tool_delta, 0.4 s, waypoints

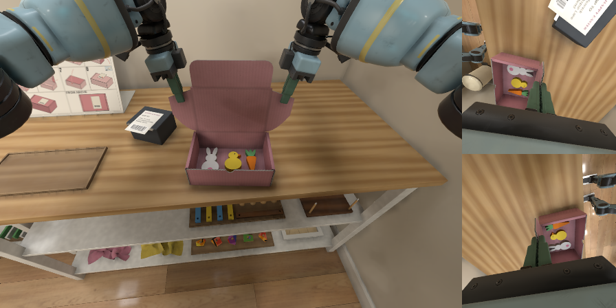R 146 269 460, -18 98 0, -2 0 -100, 2. L -139 269 466, 17 98 -1, 2 1 100, 2. Base. Head 0 47. Camera 468, 0 73 68, 100 0 0

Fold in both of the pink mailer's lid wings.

R498506500504500522498 L500494500496500478498 B500500500 E496496
